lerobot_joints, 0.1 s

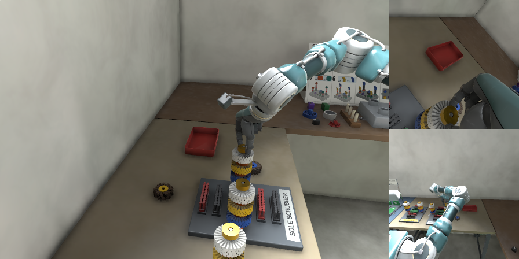R joints 115 29 -114 87 82 -102 123, 600 -176 159, -1 0 -100, 30 -95 0, 14, tips 10 25 123, 18 64 125, 6 45 62, -10 43 56, -22 42 51. Torso joints 593. Base. Camera 649 488 538, 12 -88 -45, -99 -13 1
{"j1.pos": 115.2, "j2.pos": 29.1, "j3.pos": -114.0, "j4.pos": 86.9, "j5.pos": 82.1, "j6.pos": -102.2, "j7.pos": 123.0, "grip.pos": 15, "thumb_x.pos": 9.9, "thumb_y.pos": 25.3, "thumb_z.pos": 123.5, "index_x.pos": 17.7, "index_y.pos": 64.3, "index_z.pos": 125.3, "middle_x.pos": 6.2, "middle_y.pos": 44.9, "middle_z.pos": 62.3, "ring_x.pos": -10.0, "ring_y.pos": 42.8, "ring_z.pos": 55.8, "little_x.pos": -21.8, "little_y.pos": 41.5, "little_z.pos": 51.1, "t1.pos": 592.9, "forward.pos": 0.0, "left.pos": 0.0, "turn_left.pos": 0.0}

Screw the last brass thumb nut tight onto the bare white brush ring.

{"j1.pos": 115.2, "j2.pos": 28.7, "j3.pos": -113.9, "j4.pos": 86.0, "j5.pos": 82.7, "j6.pos": -103.0, "j7.pos": 123.0, "grip.pos": 15, "thumb_x.pos": 10.0, "thumb_y.pos": 24.3, "thumb_z.pos": 123.5, "index_x.pos": 18.5, "index_y.pos": 64.9, "index_z.pos": 125.3, "middle_x.pos": 6.2, "middle_y.pos": 44.6, "middle_z.pos": 62.5, "ring_x.pos": -10.1, "ring_y.pos": 43.1, "ring_z.pos": 55.6, "little_x.pos": -21.2, "little_y.pos": 40.8, "little_z.pos": 51.3, "t1.pos": 593.0, "forward.pos": 0.0, "left.pos": 0.0, "turn_left.pos": 0.0}
